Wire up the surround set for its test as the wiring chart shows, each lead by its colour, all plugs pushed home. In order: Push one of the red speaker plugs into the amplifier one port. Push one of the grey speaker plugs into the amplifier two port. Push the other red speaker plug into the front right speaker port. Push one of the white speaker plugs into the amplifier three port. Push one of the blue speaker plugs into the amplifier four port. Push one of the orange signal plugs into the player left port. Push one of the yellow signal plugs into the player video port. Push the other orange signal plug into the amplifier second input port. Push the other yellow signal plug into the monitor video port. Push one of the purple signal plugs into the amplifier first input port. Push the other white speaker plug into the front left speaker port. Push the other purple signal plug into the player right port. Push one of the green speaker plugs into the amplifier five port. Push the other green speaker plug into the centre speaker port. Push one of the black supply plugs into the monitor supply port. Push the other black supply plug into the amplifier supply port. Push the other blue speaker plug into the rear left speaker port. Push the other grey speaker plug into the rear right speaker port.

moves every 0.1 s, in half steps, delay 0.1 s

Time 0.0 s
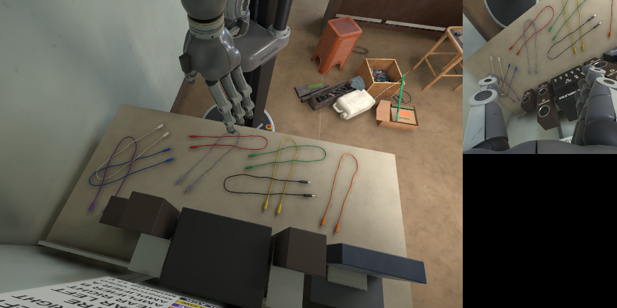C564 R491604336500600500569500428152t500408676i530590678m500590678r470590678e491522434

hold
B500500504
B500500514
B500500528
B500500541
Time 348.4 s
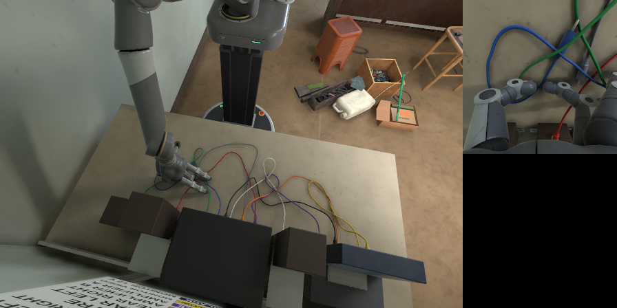C564 R445715320500600491598498479009t500482658i530625657m500515660r470625657e447566385

Rt500504500m500495500
Rt500504500m500495500
Rt500504500m500495500
Rt500504500m500495500
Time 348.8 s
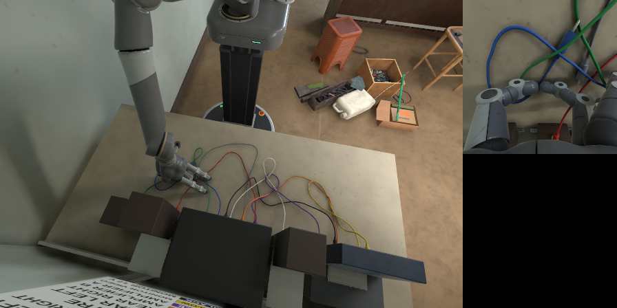C564 R445715320500600491598498479000t500485658i530625657m500509660r470625657e447566385

Rt500504500m500495500
Rt500505500
Rt500501499m500498499
Rt500506496i500496503m500489493r500496503
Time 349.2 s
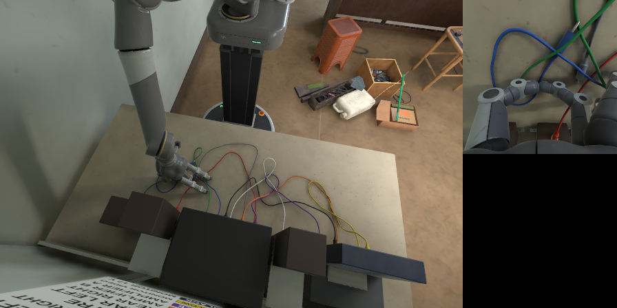C564 R445714320500600491598498479000t500488659i530625657m500507661r470625657e447566385

Rt500511492i500493506m500481487r500493506
R496500499t500515490i500493506m500476483r500493506
R492496498i500492506r500492506
R487488495i500492506r500492506
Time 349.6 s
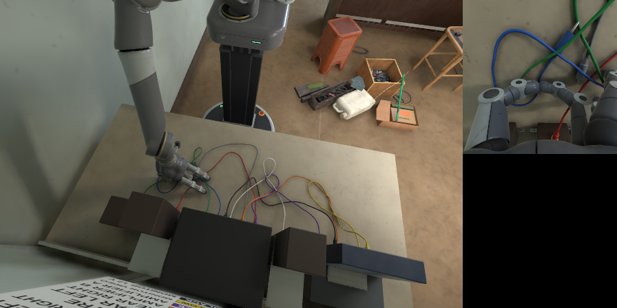C564 R445715320500600491598498479000t500488658i530619661m500506661r470619661e447566385

R481480491i500492506r500492506
R478474489i500492505r500492505
R476474490i500492505r500492505
R473472492i500492505r500492505
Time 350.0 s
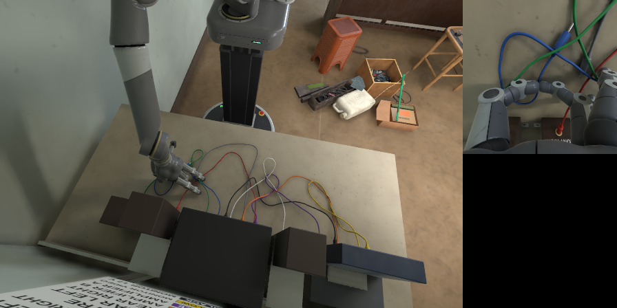C564 R442711318500600491598498479000t500488659i530611668m500506661r470610668e446565387

R471470493i500492505r500492505
R467468492i500492504r500492504
R466468494i500492504r500495502
R471464499i500494503r500497501
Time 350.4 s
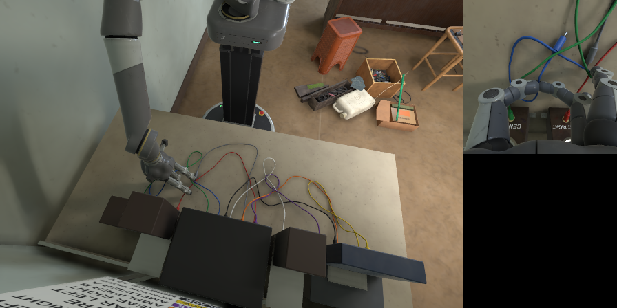C564 R435704317500600491598498479000t500488659i530601673m500506661r470600674e443563390

R476458505i500496502r500497501
R483452510
R488448516
R490446518
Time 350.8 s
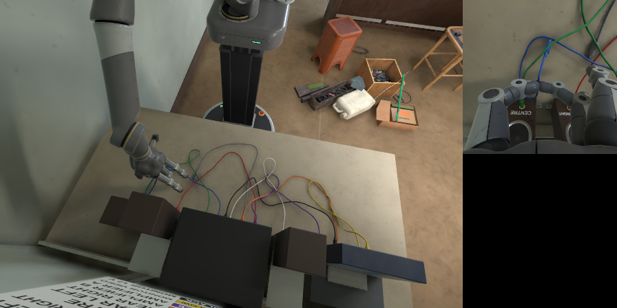C564 R430695318500600491598498479000t500488659i530595676m500506661r470596676e442558394

R493450519
R495464513
R496480507
R499492504
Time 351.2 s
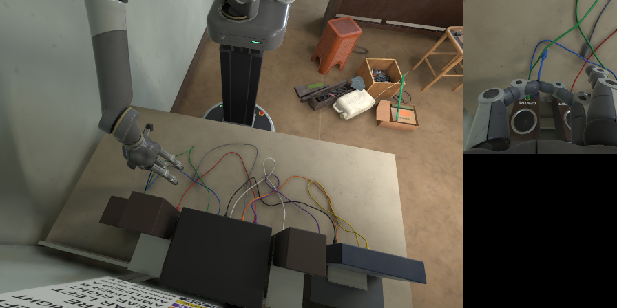C564 R428685321500600491598498479000t500488659i530595676m500506661r470595676e442550400

hold
R500500500
hold
hold
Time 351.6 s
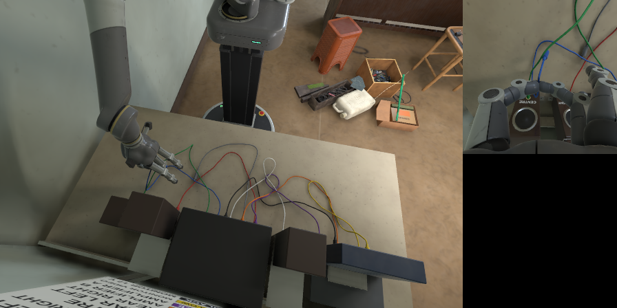C564 R428684322500600491598498479000t500488659i530595676m500506661r470595676e442549400

hold
R502496499
R505490497
R512478495
